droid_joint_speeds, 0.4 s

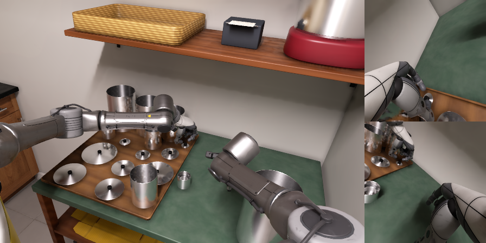R joints 84 34 -90 89 58 -44 54, 738 32 104, 1 0 -100, 82 57 1, 57, tips 10 1 134, 16 101 135, 7 47 80, -11 43 71. L joints 51 48 -50 81 46 -58 26, 800 328 54, 4 12 -99, -97 24 -1, 12, tips 16 -31 122, 18 -71 123, 7 -47 81, -11 -44 71. Torso joints 749. Base. Camera 153 -344 733, 58 62 -52, 75 -66 5

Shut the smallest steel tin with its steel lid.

[0.00, 0.00, 0.00, 0.00, 0.00, 0.00, 0.00, 0.44, 0.000, 0.000, 0.000, 0.000, 0.000, 0.000, 0.000, 0.000, 0.000, 0.000, 0.000, 0.000, 0.08, -0.04, -0.03, -0.26, 0.17, 0.13, -0.32, 0.88, 0.000, 0.000, 0.000, 0.000, 0.000, 0.000, 0.000, 0.000, 0.000, 0.000, 0.000, 0.000, 0.000, 0.000, 0.000, 0.000]
